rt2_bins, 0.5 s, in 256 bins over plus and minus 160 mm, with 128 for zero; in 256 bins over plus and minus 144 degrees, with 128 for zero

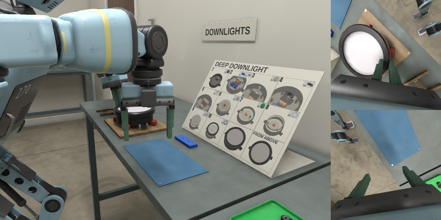R 499 -349 125, 1 0 -100, 100 1 1, 90. L 414 106 84, 19 -17 -97, -73 63 -26, 16. Base. Camera 464 -875 335, 14 95 -28, 99 -14 1

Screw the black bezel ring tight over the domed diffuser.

0 128 128 128 128 128 128 47 163 147 128 128 128 94 254 128 128 128
